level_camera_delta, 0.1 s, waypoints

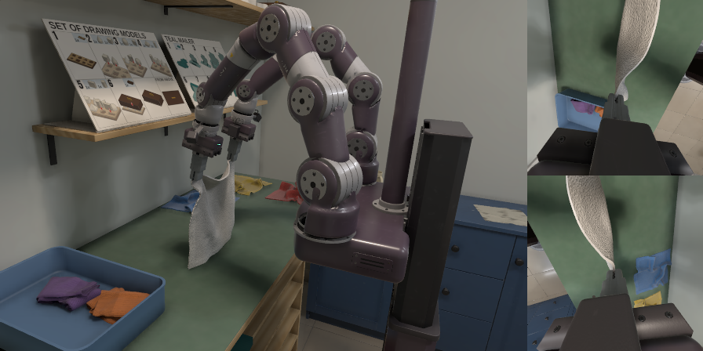R -88 306 1190, -20 98 9, -90 -22 38, 3. L -170 309 983, -19 98 8, 90 21 -38, 3. Base. Camera 1463, 1 29 96, 100 -5 0

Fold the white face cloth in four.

R500500500500500500498 L500500500500500500498 B500501500
